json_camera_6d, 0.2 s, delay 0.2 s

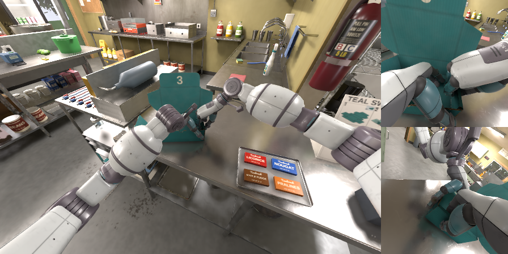R 72 2 738, -5 68 73, -99 5 -12, 0, tips 23 52 152, 26 75 154, 9 56 79. L 32 19 737, 60 55 58, 33 49 -81, 98, tips 21 2 153, 30 -119 154, 6 -115 154. Base. Head 0 42. Camera 551, 0 -74 -67
{"right": {"position": [0.072, 0.002, 0.738], "rotation": [0.117, 0.729, -0.674, -0.992, 0.050, -0.117], "gripper": 0.000, "thumb": [0.023, 0.052, 0.152], "index": [0.026, 0.075, 0.154], "middle": [0.009, 0.056, 0.079]}, "left": {"position": [0.032, 0.019, 0.737], "rotation": [0.726, -0.679, -0.108, 0.335, 0.486, -0.807], "gripper": 0.098, "thumb": [0.021, 0.002, 0.153], "index": [0.030, -0.119, 0.154], "middle": [0.006, -0.115, 0.154]}, "base": [0.000, 0.000, 0.000], "head": [0.001, 0.733]}

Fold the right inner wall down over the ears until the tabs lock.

{"right": {"position": [0.073, 0.008, 0.743], "rotation": [0.119, 0.729, -0.675, -0.991, 0.050, -0.121], "gripper": 0.000, "thumb": [0.025, 0.078, 0.140], "index": [0.029, 0.050, 0.143], "middle": [0.009, 0.056, 0.079]}, "left": {"position": [0.033, 0.026, 0.743], "rotation": [0.723, -0.684, -0.095, 0.332, 0.465, -0.821], "gripper": 0.106, "thumb": [0.021, 0.002, 0.154], "index": [0.030, -0.119, 0.154], "middle": [0.003, -0.131, 0.154]}, "base": [0.000, 0.000, 0.000], "head": [0.002, 0.733]}
